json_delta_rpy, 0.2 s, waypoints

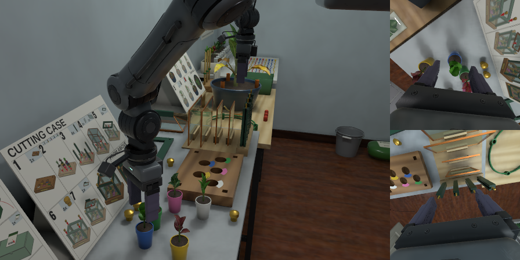R 290 -303 276, 0 0 -100, 0 -100 0, 94. L 438 338 104, 0 0 -100, 76 -65 0, 70. Base. Camera 182 961 571, 20 -90 -38, -97 -23 3

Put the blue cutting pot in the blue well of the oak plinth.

{"right": {"position": {"x": 0.0, "y": -0.1, "z": -0.3}}, "left": {"position": {"x": 0.0, "y": 0.0, "z": -30.0}, "rotation": {"roll": 0.1, "pitch": -0.1, "yaw": 0.0}}, "base": {"forward": -0.2, "left": -0.1, "turn_left": 0.0}}
